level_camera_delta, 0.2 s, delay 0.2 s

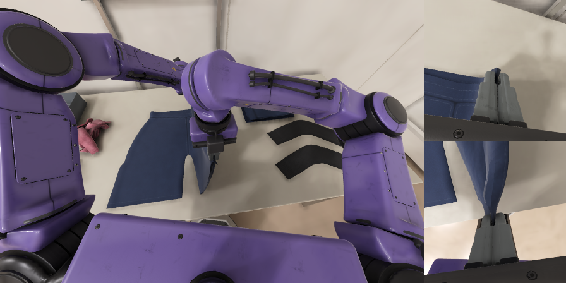R 3 347 182, 1 100 -6, 99 -1 14, 4. L -100 452 573, 2 78 63, 98 -13 14, 5. Base. Head 6 57. Camera 1416, 0 84 54, 100 0 0

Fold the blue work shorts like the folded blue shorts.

R439485495500500500496 L454491494501500490495 E500500
